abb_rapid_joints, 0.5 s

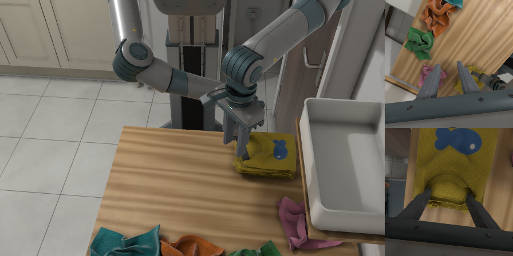R joints 73 -8 -118 84 70 -49 16, 458 218 66, 1 26 -97, 100 -6 0, 85. L joints 105 20 -110 69 109 -82 -8, 735 142 406, -1 0 -100, -80 -60 1, 40. Torso joints 872. Base. Camera 1392 65 1184, -68 -3 -74, -4 100 -1
T_ROB_R: MoveAbsJ [73.4,-8.0,-117.7,84.1,69.8,-49.5,15.9], vmax, fine, tool0;
T_ROB_R: g_MoveTo 85.1;
T_ROB_L: MoveAbsJ [105.5,19.9,-110.5,69.1,109.2,-81.6,-7.8], vmax, fine, tool0;
T_ROB_L: g_MoveTo 40.4;
Set_torso [872.3];
Set_base [0.0,0.0,0.0];

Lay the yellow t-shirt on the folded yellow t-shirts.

T_ROB_R: MoveAbsJ [73.6,-6.2,-117.9,86.5,68.6,-49.5,16.8], vmax, fine, tool0;
T_ROB_R: g_MoveTo 88.1;
Set_base [0.1,0.0,0.0];
